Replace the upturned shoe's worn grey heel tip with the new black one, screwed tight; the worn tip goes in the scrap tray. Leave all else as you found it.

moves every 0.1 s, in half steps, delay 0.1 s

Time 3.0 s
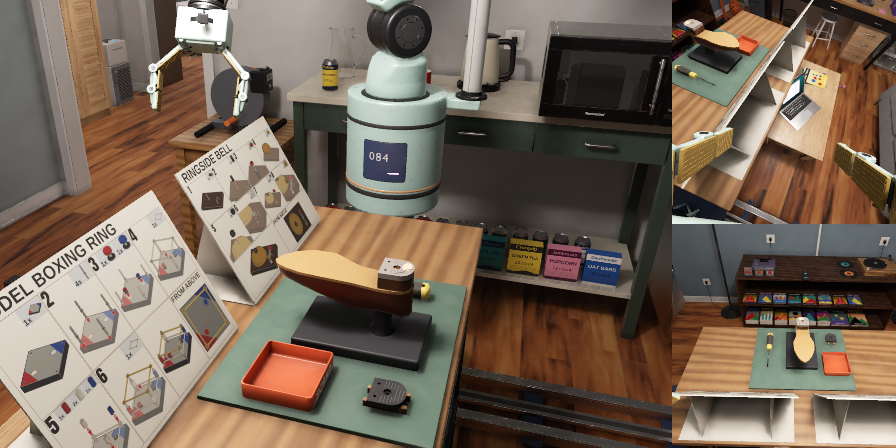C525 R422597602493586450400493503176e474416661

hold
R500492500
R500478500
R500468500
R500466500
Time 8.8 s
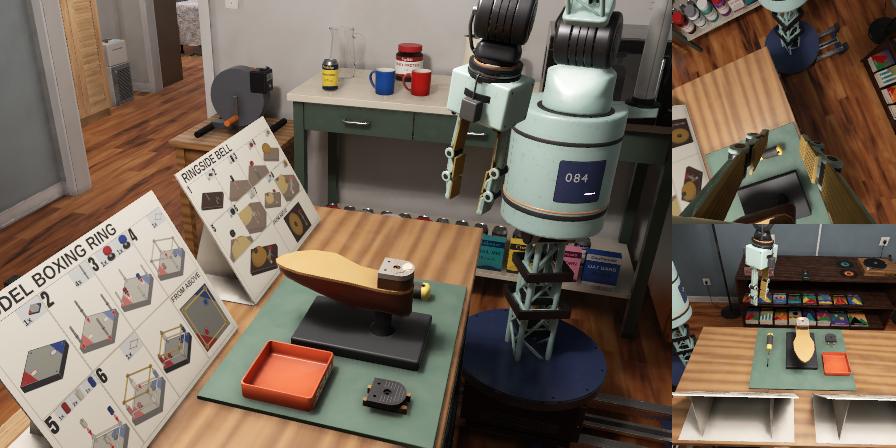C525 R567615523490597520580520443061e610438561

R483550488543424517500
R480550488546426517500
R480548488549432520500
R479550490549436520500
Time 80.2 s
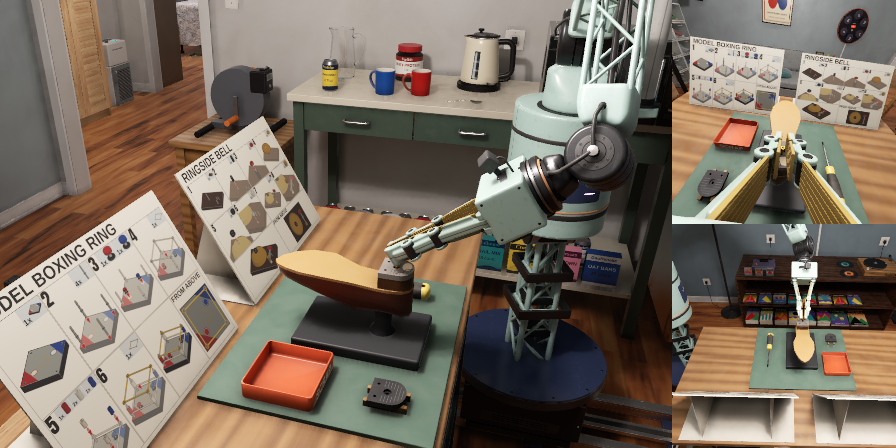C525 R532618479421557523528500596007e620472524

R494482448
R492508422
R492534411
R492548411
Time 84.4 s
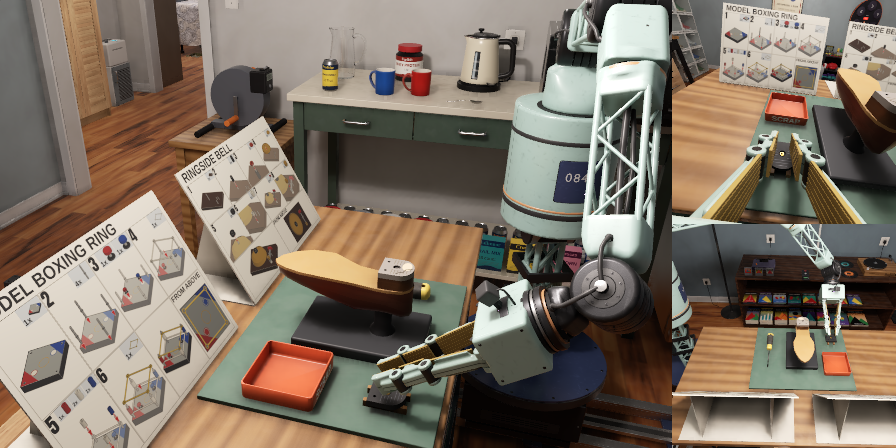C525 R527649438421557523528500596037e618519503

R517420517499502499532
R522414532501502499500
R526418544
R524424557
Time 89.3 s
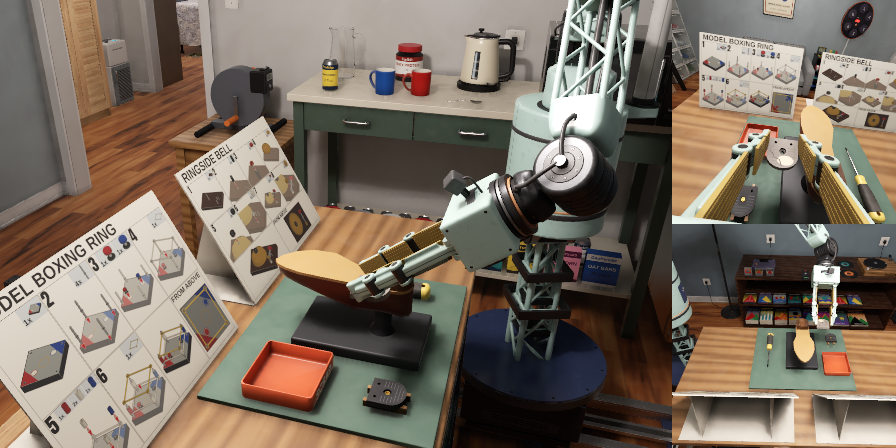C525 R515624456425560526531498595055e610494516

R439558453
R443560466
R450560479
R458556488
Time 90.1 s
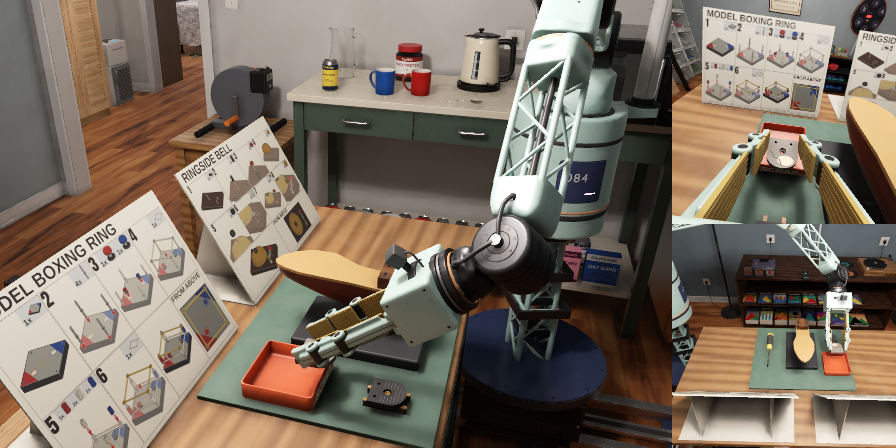C525 R496645448423559523529500596055e598519511

R494510503
R499504501
hold
hold
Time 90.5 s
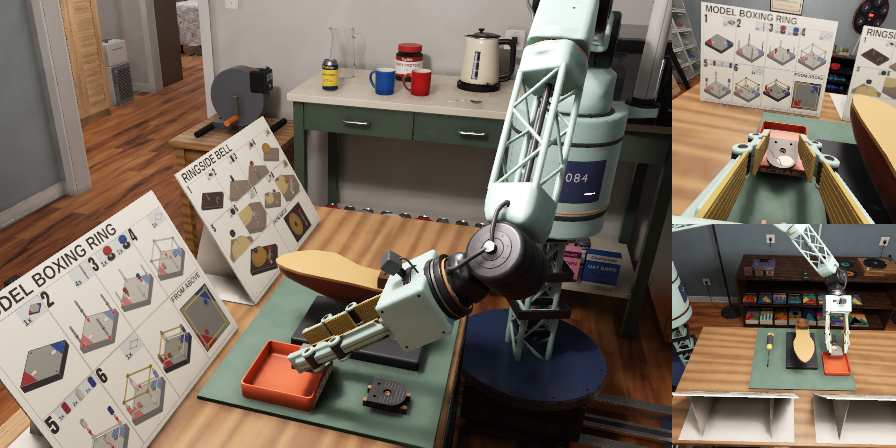C525 R495647448423559523528500596055e598520511

hold
R482502504
R464508509
R456524514
R460536513
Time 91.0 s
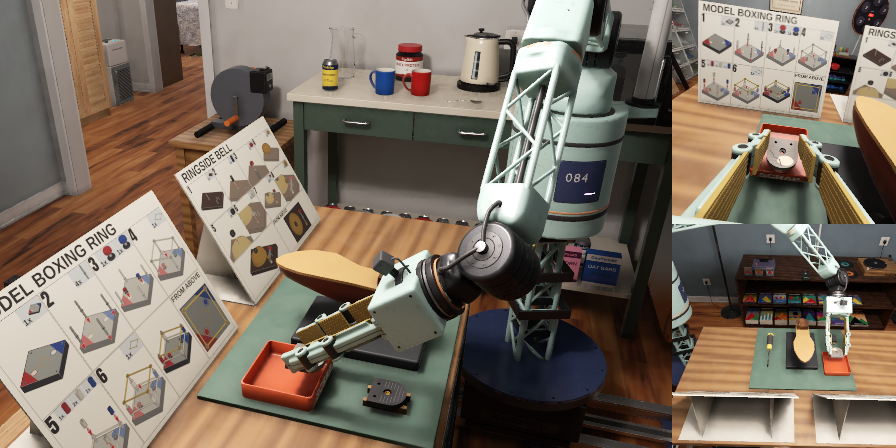C525 R490648450423559524529500596055e593523512

R472542508
R484540504
R493530501
R497520500499498501512
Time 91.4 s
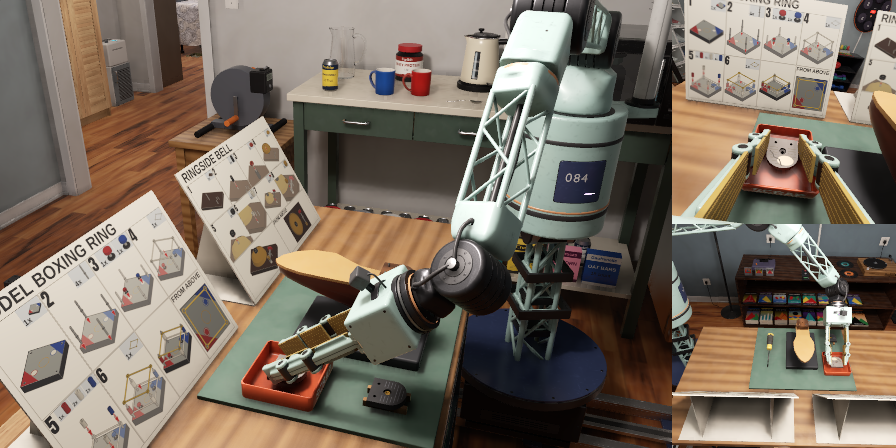C525 R485656451423559523529500596055e590531512

R500508500
hold
hold
hold
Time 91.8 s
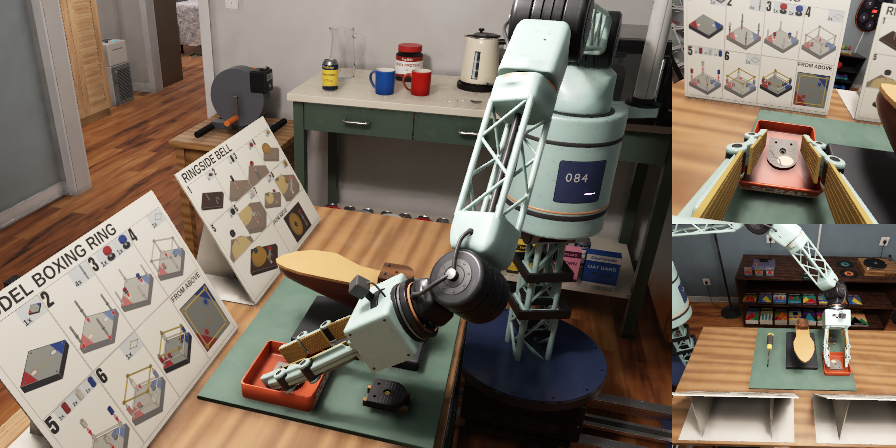C525 R484658451422559523528500596067e590531512

hold
R503484500
R509468497
R524454494
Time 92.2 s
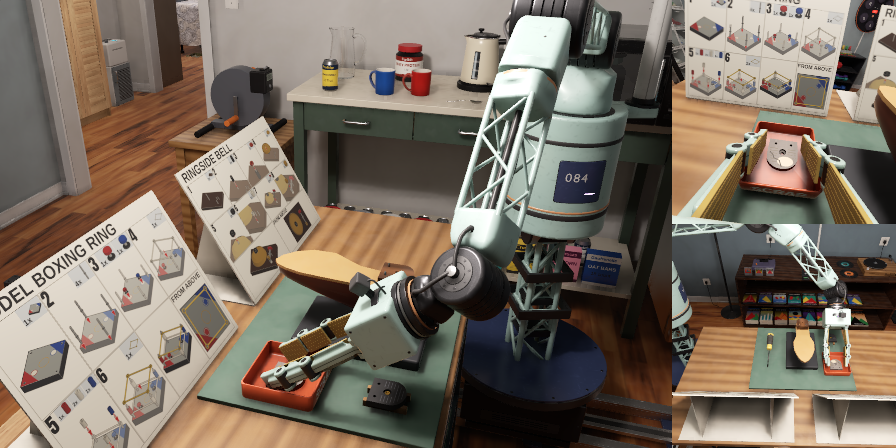C525 R485655451422559522528501596067e591528512

R541454488501502499509
R561456483501502501500
R578464478503502503500
R588476474503502503500
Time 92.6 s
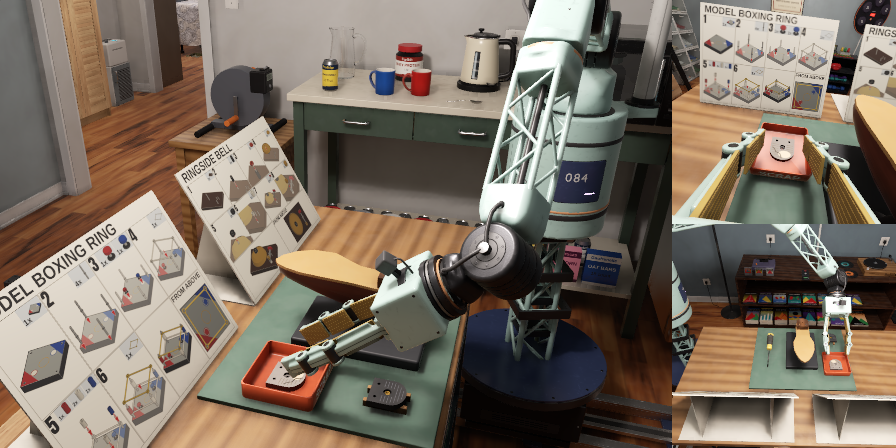C525 R498645447422558522528501596076e600519510

R591486471503502503500
R587496475503502503500
R580504477503502503500
R568510479
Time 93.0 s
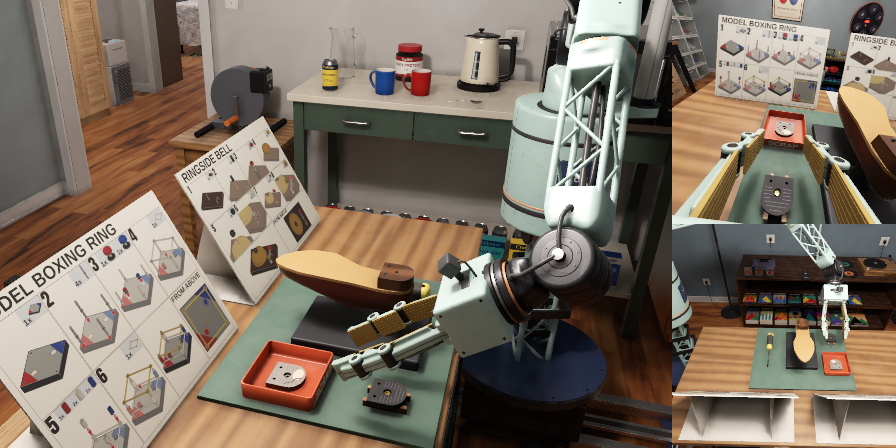C525 R517644441420556523528501596076e613518506

R557516482501502501500
R546518487
R536518488501500501500
R526516492
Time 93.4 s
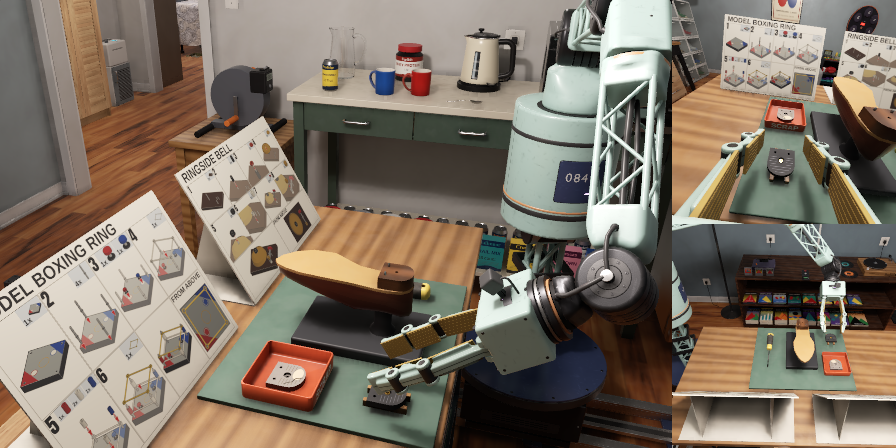C525 R528647438420555524528500596076e620522502

R514516498
R506510500
R501506499
hold
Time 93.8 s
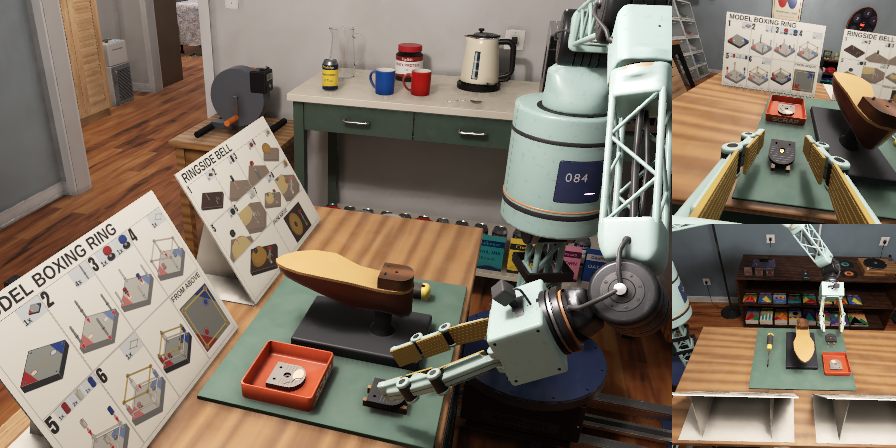C525 R530650437420554524528500596076e621524501

hold
hold
hold
hold
R491510503
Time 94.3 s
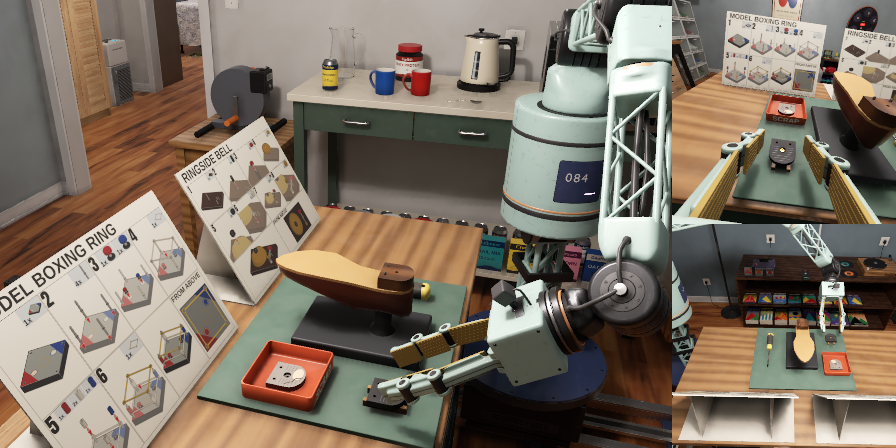C525 R530650437420555524528500596076e621524501

R484520507
R480526508
R483524505
R487520504
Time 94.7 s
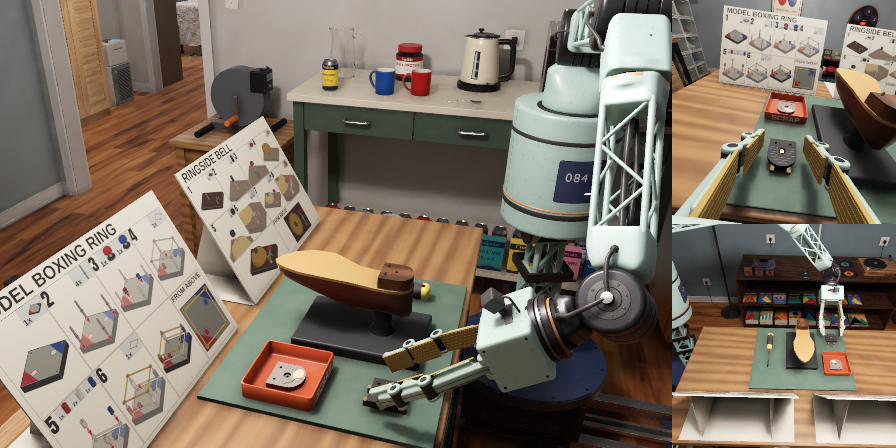C525 R526654439420555524529500596076e618528501

R491516503
R496508501
hold
hold
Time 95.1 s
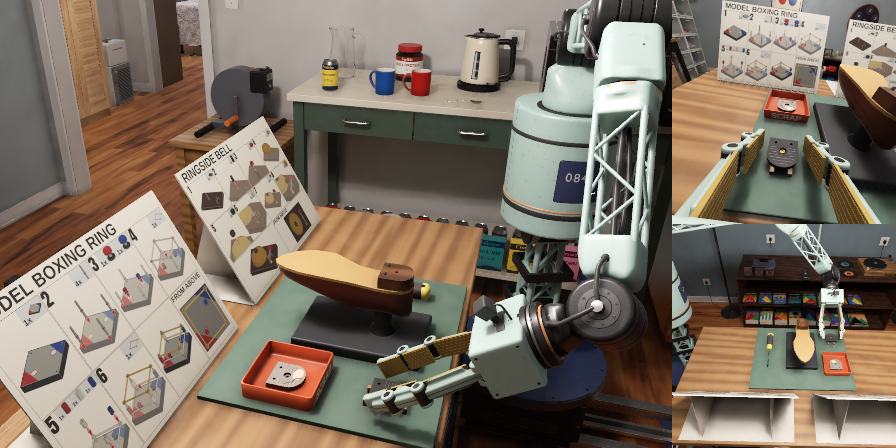C525 R525657439420555524529500596076e617530501

R500498500500500500460
R500500500500500500460
R500500500500500500460
R500500500500500500460
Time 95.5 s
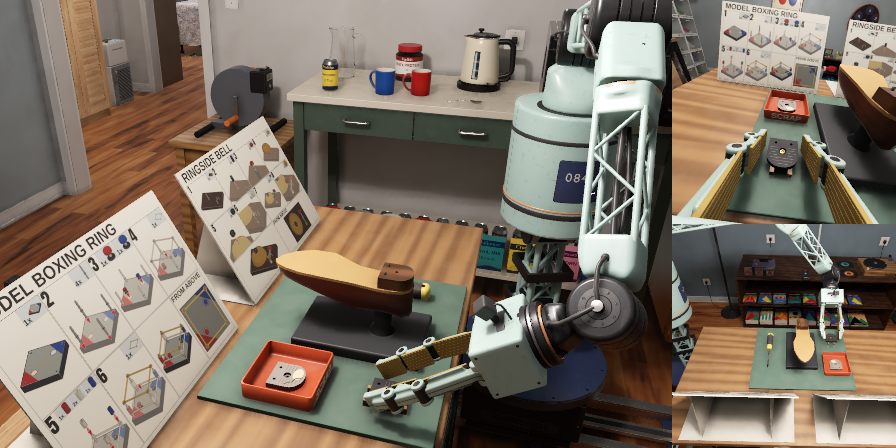C525 R525657439420555524528500596055e617529501

R500500500500500500460
R500500500500500500490
R500500500500500500490
R500500500500500500490
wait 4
R501486499
R503468500
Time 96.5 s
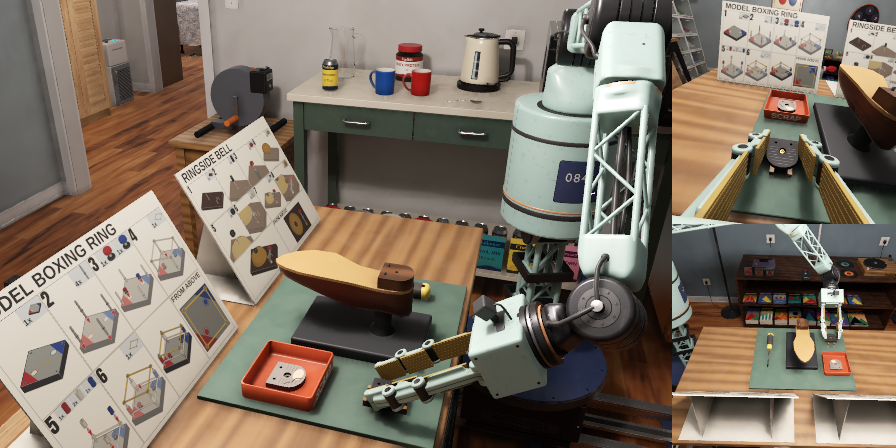C525 R525656439420555524528500596055e617529501

R503446503
R503434506
R505418514
R506406524
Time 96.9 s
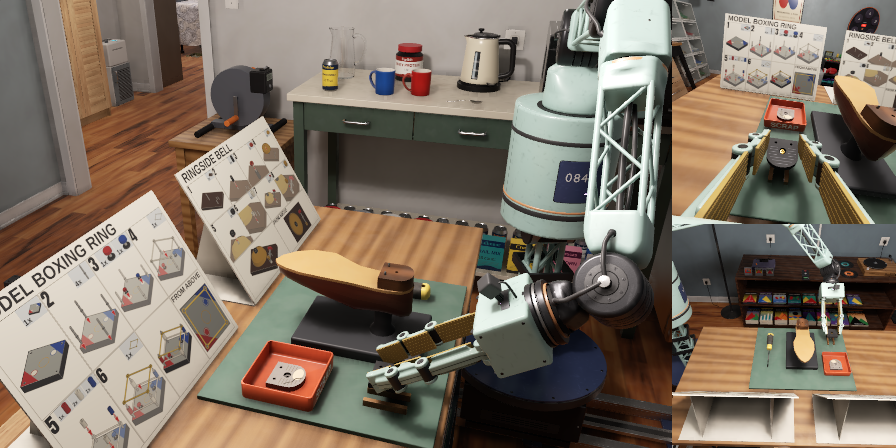C525 R526644440419554523528500596055e619515504

R509404538
R509408553
R507418568
R507432579
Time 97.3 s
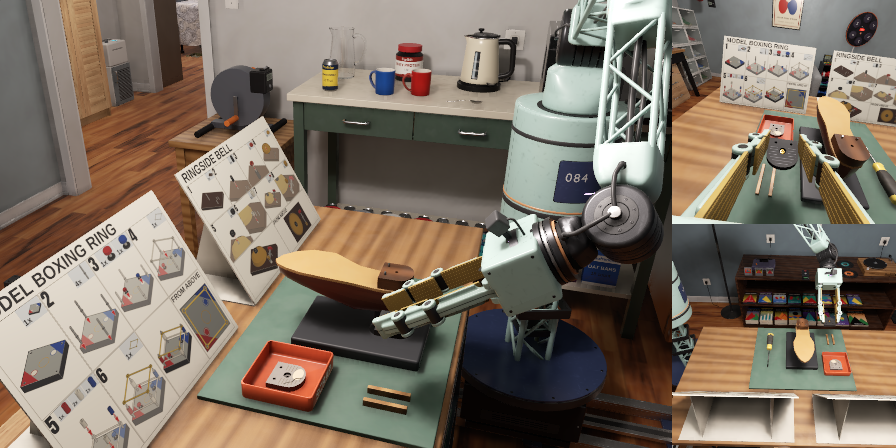C525 R528624449419555521526501596055e620491513

R506452585
R506466588
R504484582
R504500571
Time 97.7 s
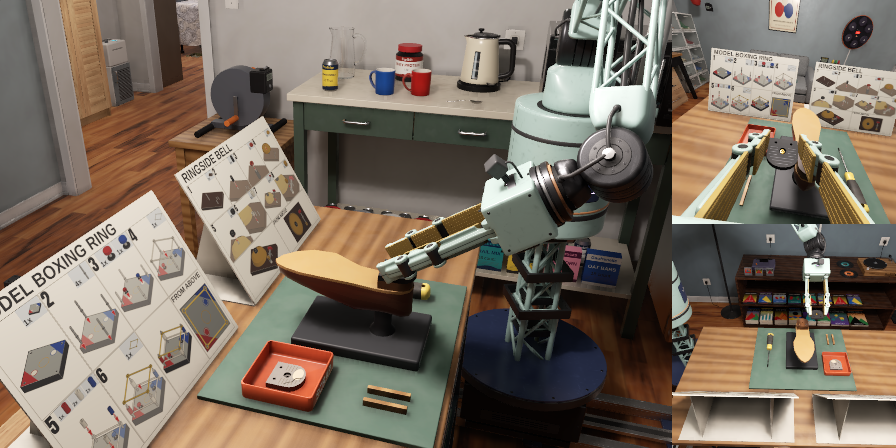C525 R529614468419555521526501597055e620475522

R503516555
R502522540
R501524521
R501522510
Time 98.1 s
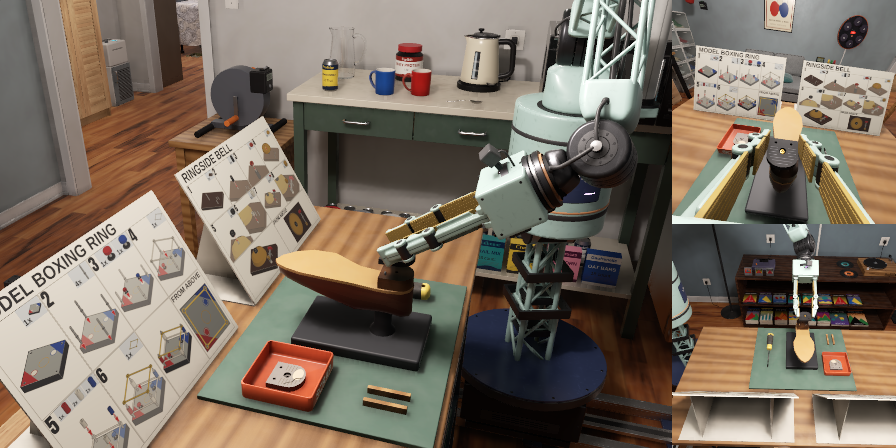C525 R530617479419555523528500596055e619474523

R500514503
R500508500
R500502500
hold
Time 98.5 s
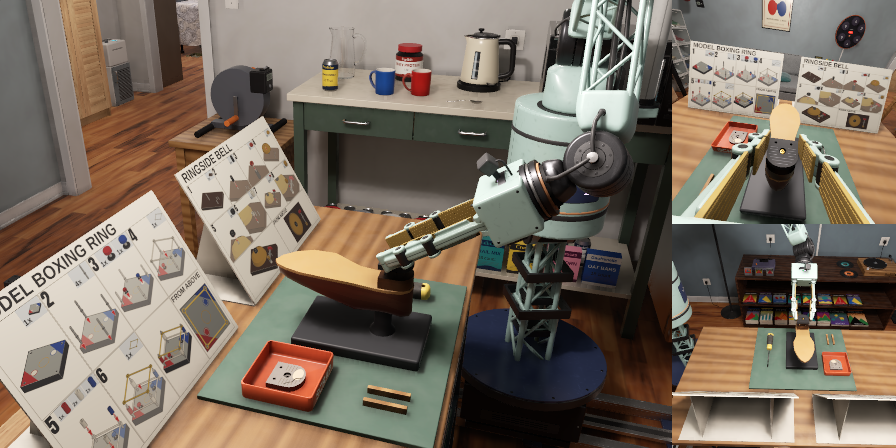C525 R530620479420554524529500596055e619476522

hold
hold
R500504500
R500506500500502500500
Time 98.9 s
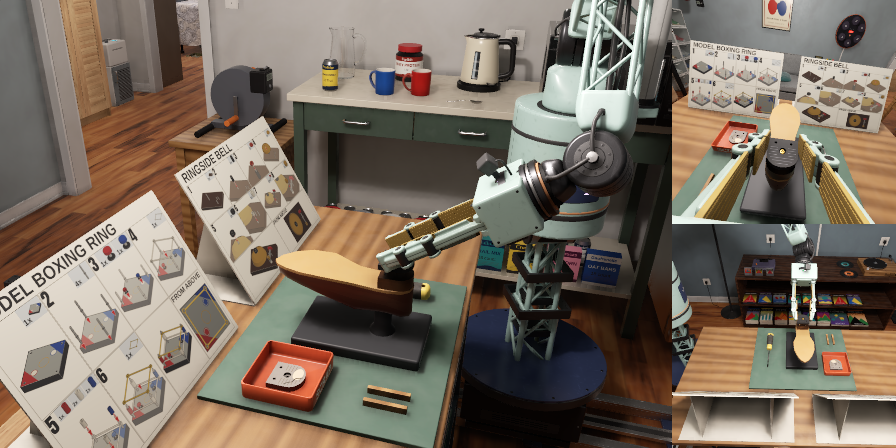C525 R530620479420555524528500596055e619476522

R500508500
R500508500
R500506500
R500506500
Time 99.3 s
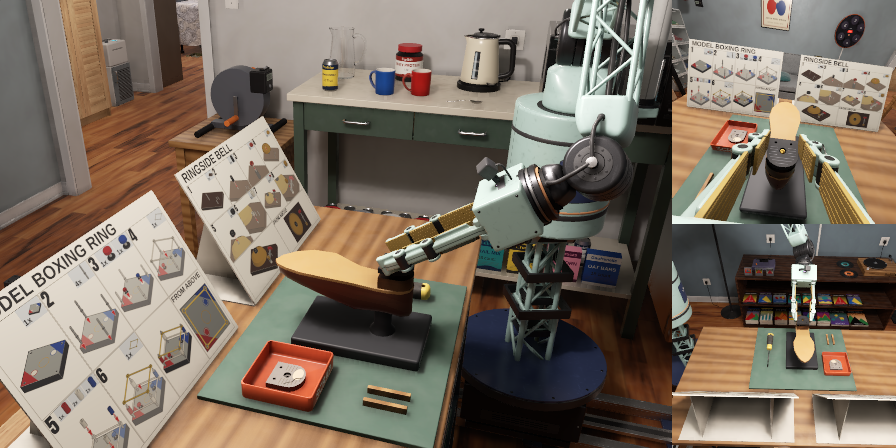C525 R530622479420555525529500596055e619478521

R500504500
R500504500
R500506500
R500506500
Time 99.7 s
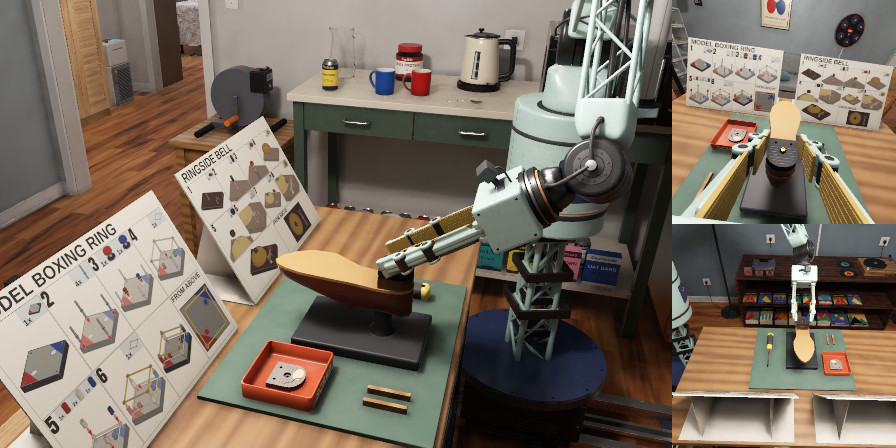C525 R530623479420555525529500596055e619478521

R500506500
R500506500
hold
hold
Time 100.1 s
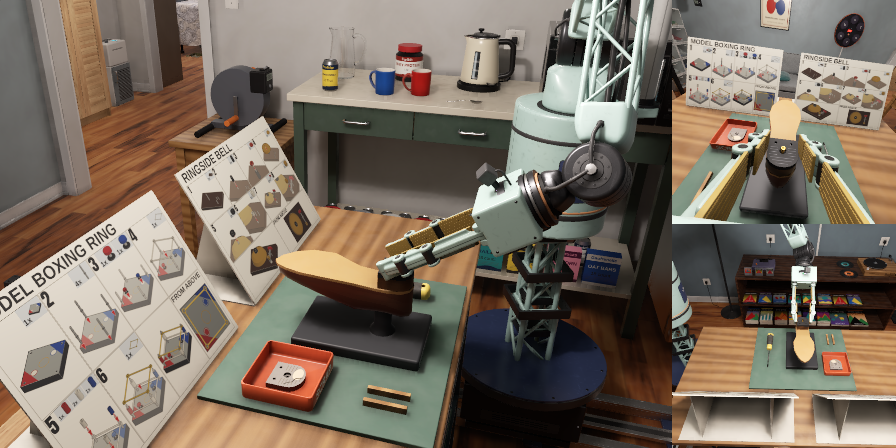C525 R530623479420554525529500596055e619479520

R500500500500500500500
hold
hold
hold
R500500500500500500513
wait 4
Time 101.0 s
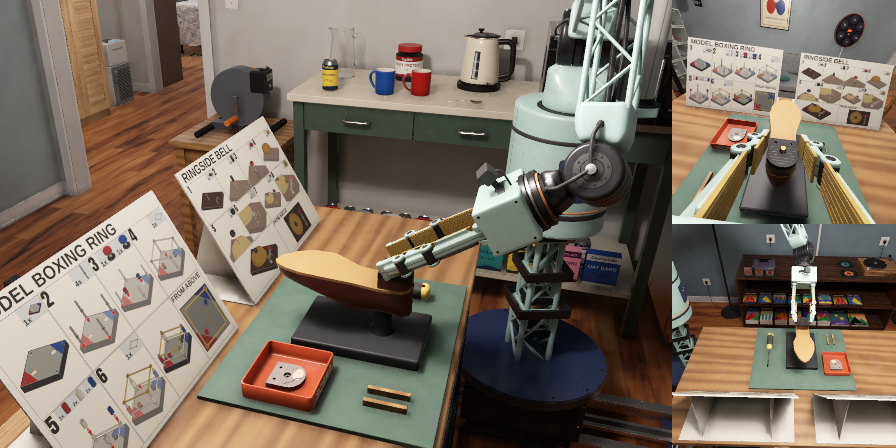C525 R530623479420554525529500596068e619479520

hold
R504496499
R511486497
R525476501
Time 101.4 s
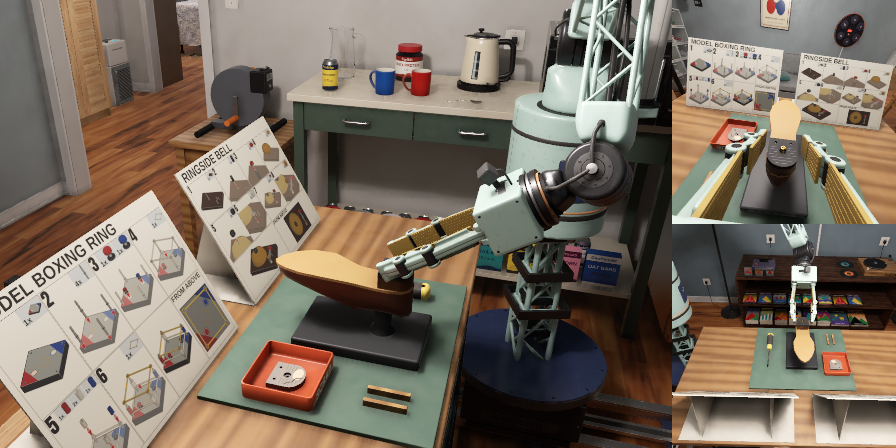C525 R531622479420554524529500596068e619478521

R541468508
R552474522501500504500
R557494548507500513500
R556516565508500520500
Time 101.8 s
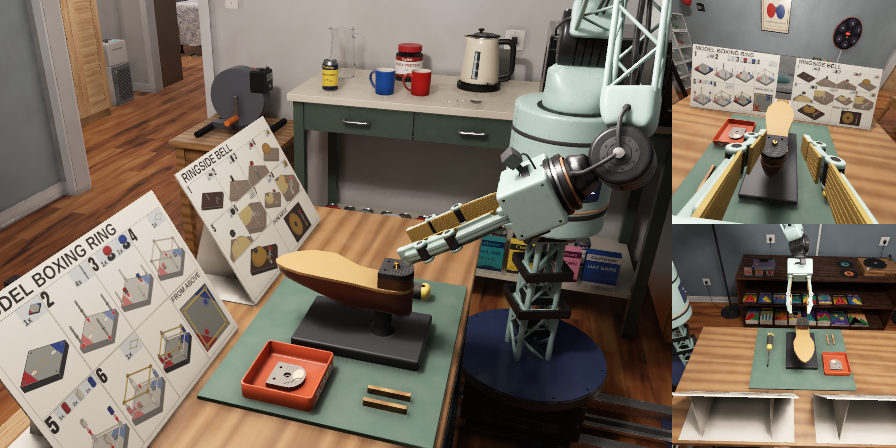C525 R542617485417551524528500596068e627473522

R549534572508502526500
R539548573509504527494
R531562570511504526500
R524566566509504524500
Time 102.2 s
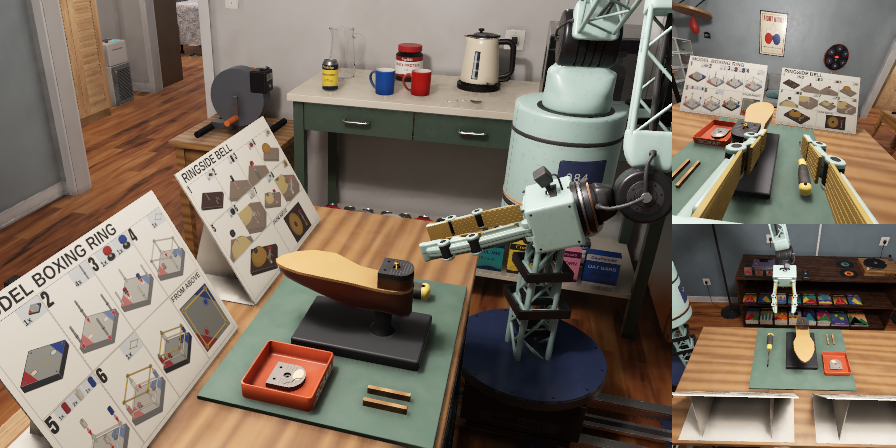C525 R551627500409534526528501596068e635486512

R517568556509502521500
R512568544508502517500
R505562537504502513500
R499554528503502509500
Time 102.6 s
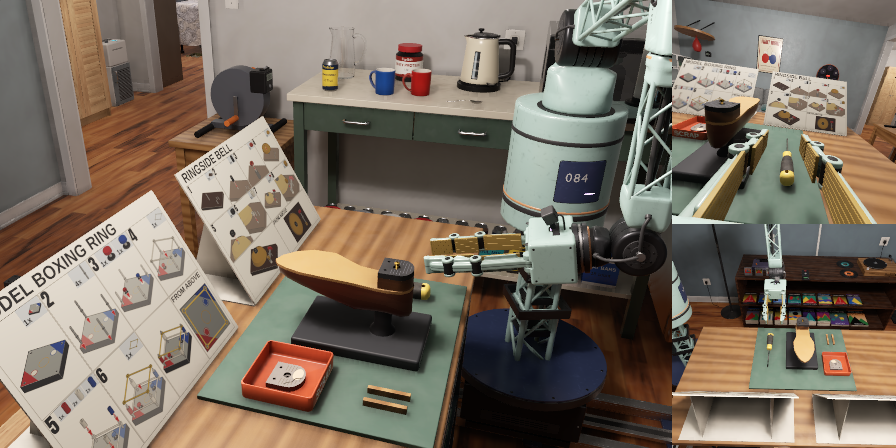C525 R554641511406519527528500596062e636508503

R495544521
R493536515
R491526511500500500500
R493516504
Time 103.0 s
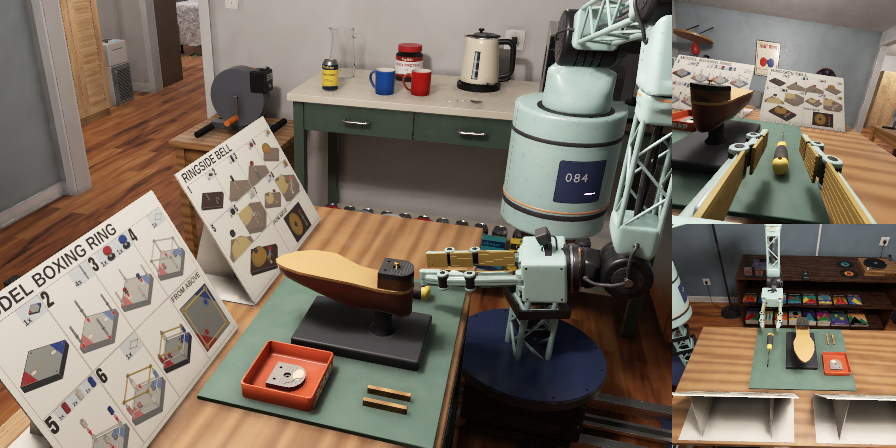C525 R553649514406517528529500596062e634518500

R496508501
R497504500
hold
hold
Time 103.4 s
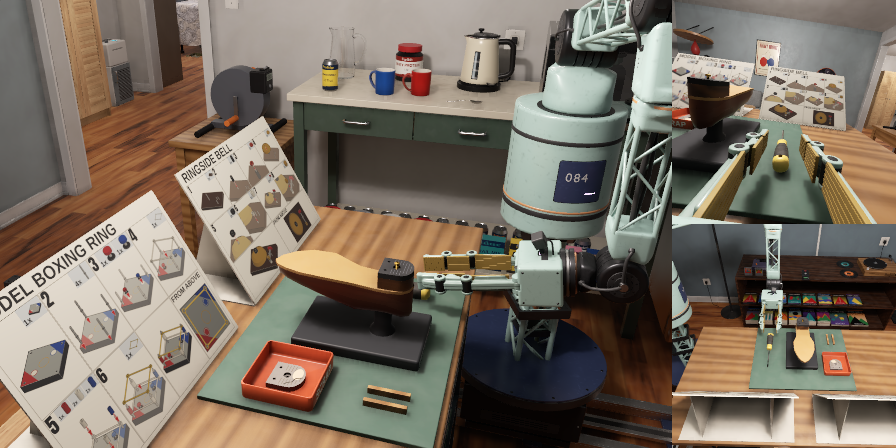C525 R552651514406517528529500596062e634519500

hold
R491510503
R484522504500500503500
R480530505501500507500
R480532505504500510500
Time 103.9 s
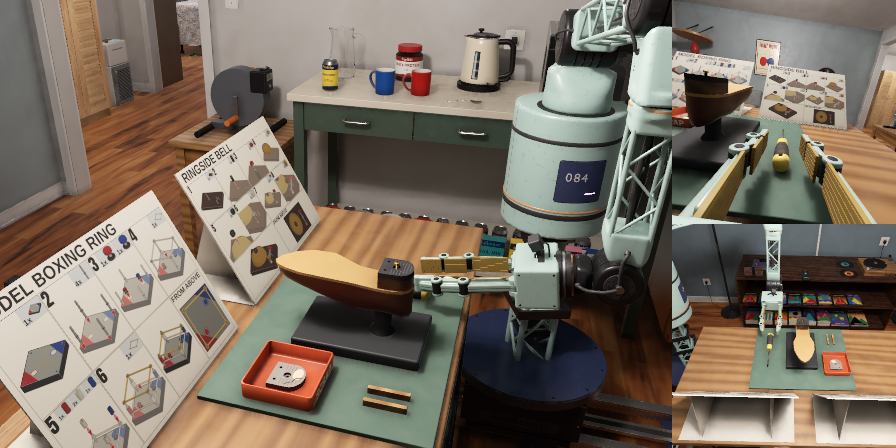C525 R550654515405516528529500596062e631524499

R483532505504500510500
R486528502503498509500
R491522503500498506500
R494516503500498503500
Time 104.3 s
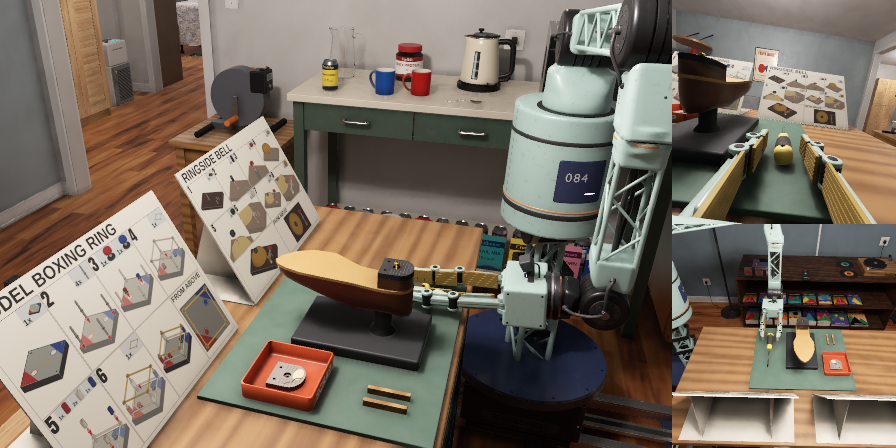C525 R546660516405509529529500596062e628536497

R499508501
hold
hold
R500500500500500500460
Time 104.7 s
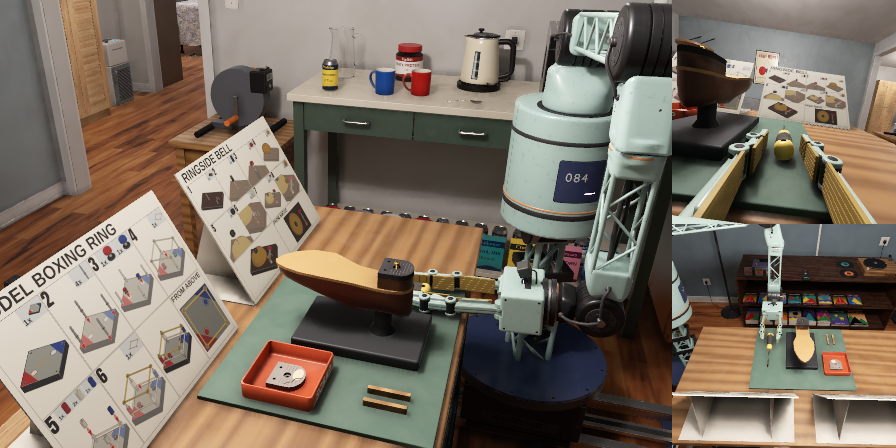C525 R546662516404508529529500596062e628537497

R500500500500500500460
R500500500500500500460
R500500500500500500460
R500500500500500500460
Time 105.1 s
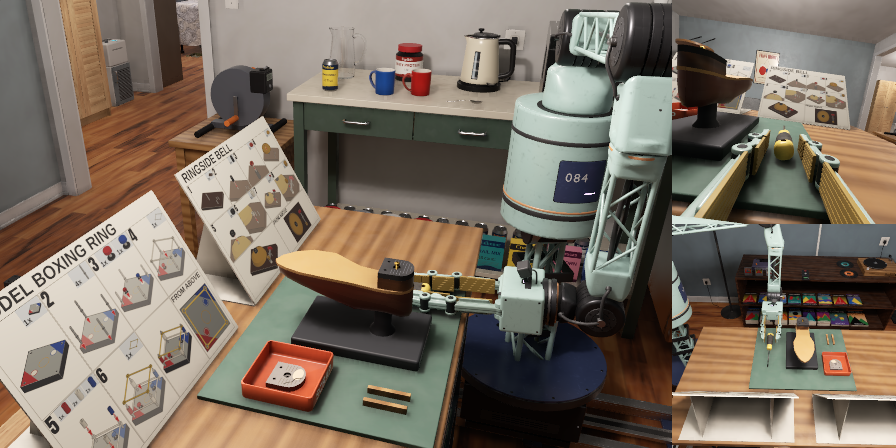C525 R546662516404508529529500596042e628537497

R500500500500500500465
hold
hold
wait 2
R501482499
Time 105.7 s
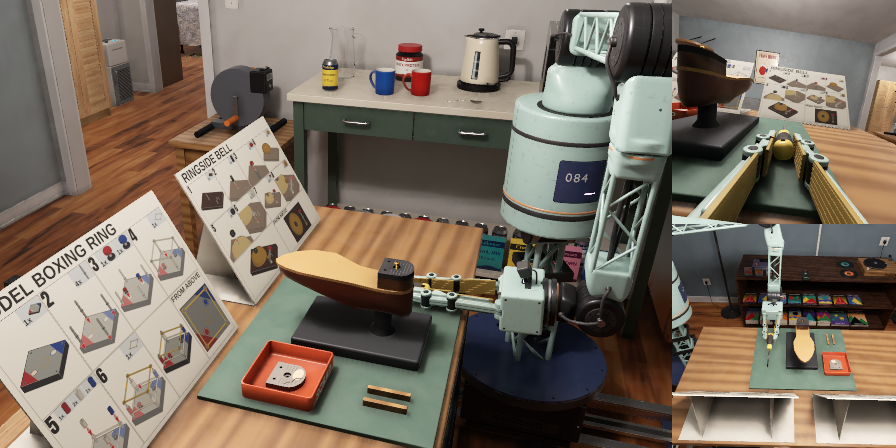C525 R546662516404508529529500596032e628537497

R503460497500500497500
R507436496499500493500
R509420495497502489500
R509414489496502484500
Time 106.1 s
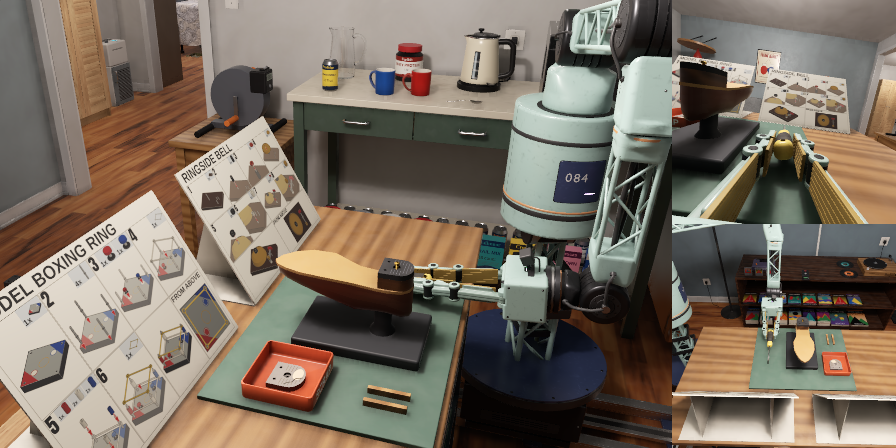C525 R547652515404512527527500596032e630521500

R509414486498502480500
R509414486499502479500
R506418486501502477500
R503422483502500476500
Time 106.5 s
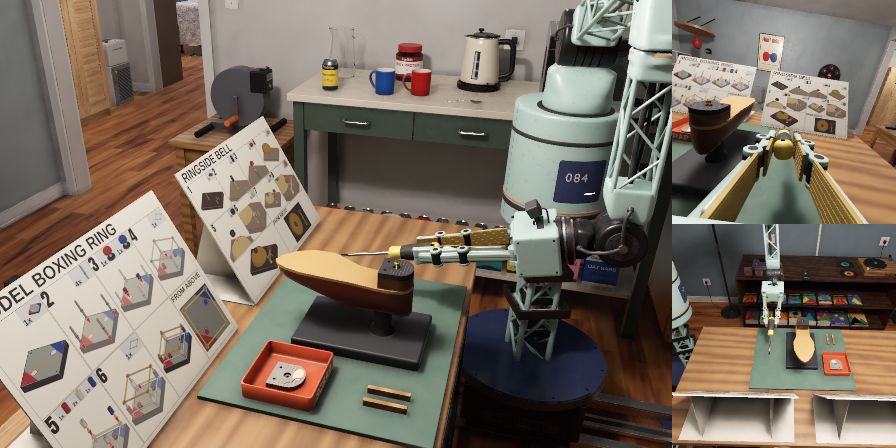C525 R549633512407527527527497596032e631490511

R502422482503498475500
R500422480502496473500
R499424479504496472500
R496424479504494469500
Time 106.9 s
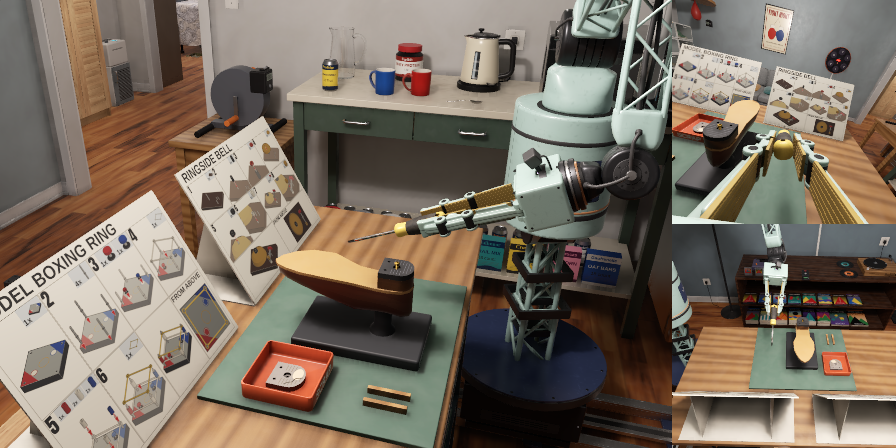C525 R550616508414545526523490597032e631464527

R492422474502492468500
R489420474502490465500
R486424474502488462500
R482430473502488462500
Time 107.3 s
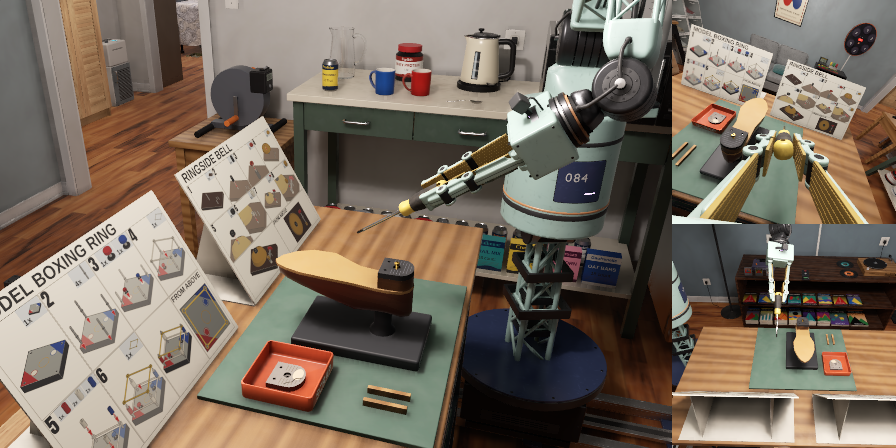C525 R548599503427565522513482597032e628442547

R481438474502486465500
R479446473502484465500
R477452475501484466500
R474456475499484467500
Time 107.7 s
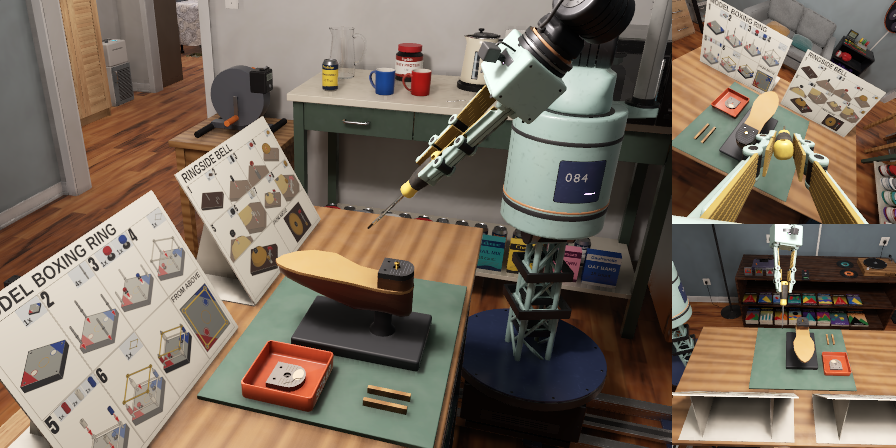C525 R544585497446582517497478597032e622433562

R474464475499482467500
R474468475497482467500
R470472474497480467500
R470478474497478467500
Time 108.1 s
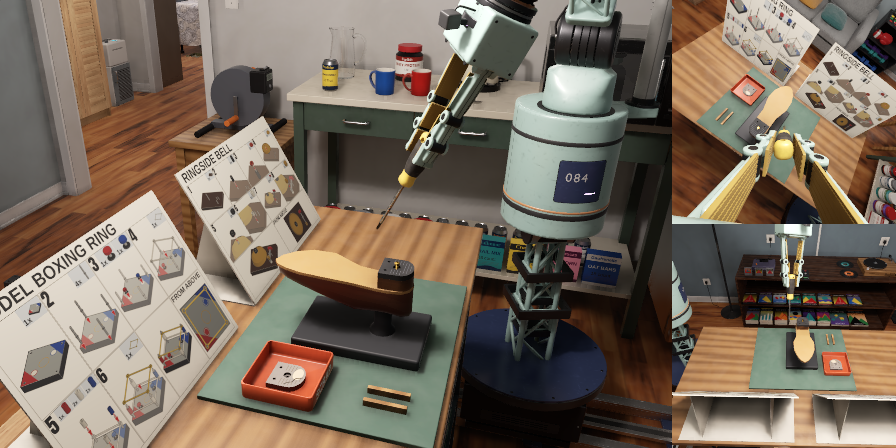C525 R538577491466594511479481596032e613431568

R471486472495478466500
R471492472495478469500
R472498474494478473500
R478508474494478476500
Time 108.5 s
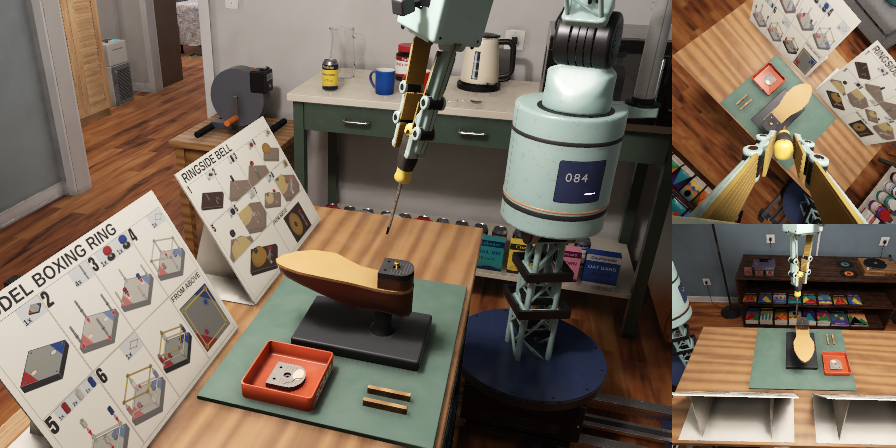C525 R532573485488599504459491591032e601437568

R488514476495478483500
R495520477496480490500
R502522484499486496500
R502522490
